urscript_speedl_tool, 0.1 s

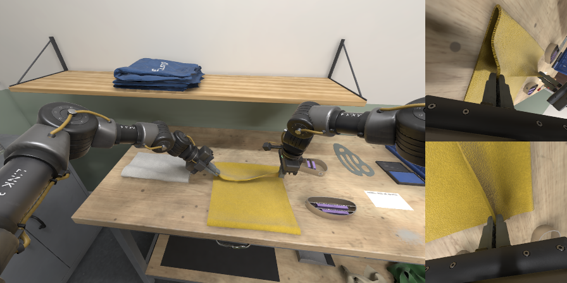R 278 505 502, 1 98 18, 12 -18 98, 3. L 15 509 516, 69 72 3, 72 -69 9, 3. Base. Head 6 34. Camera 712, 0 57 82, 100 0 0

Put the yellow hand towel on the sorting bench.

speedl(in_tool([0.003, -0.016, 0.008, 0.06, -0.04, -0.01]), a=5) # right
rq_move(255) # right
speedl(in_tool([-0.007, -0.018, 0.009, 0.03, -0.08, 0.04]), a=5) # left
rq_move(254) # left
set_base([0.000, 0.000, 0.00])
set_head([0.00, 0.00])
